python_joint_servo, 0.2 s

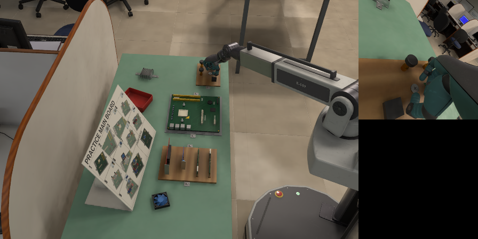R joints 29 77 188 5 -39 -8, 731 -341 14, 1 0 -100, 92 -39 1, 13, tips 17 25 104, 17 70 105, 6 36 87, -9 31 78, -19 33 70. Torso joints 688. Base. Camera 185 1138 1228, 31 -63 -71, -90 -44 0
arm.servo_j([0.498, 1.336, 0.188, 0.090, -0.684, -0.143])
arm.gripper.move(0.013)
arm.move_thumb(0.017, 0.025, 0.104)
arm.move_index(0.017, 0.070, 0.105)
arm.move_middle(0.006, 0.036, 0.087)
arm.move_ring(-0.009, 0.031, 0.078)
arm.move_little(-0.019, 0.033, 0.070)
torso.move(0.688)
base.move(0.000, 0.000, 0.000)

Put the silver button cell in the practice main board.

arm.servo_j([0.499, 1.325, 0.190, 0.099, -0.674, -0.152])
arm.gripper.move(0.014)
arm.move_index(0.017, 0.071, 0.106)
arm.move_little(-0.017, 0.032, 0.070)
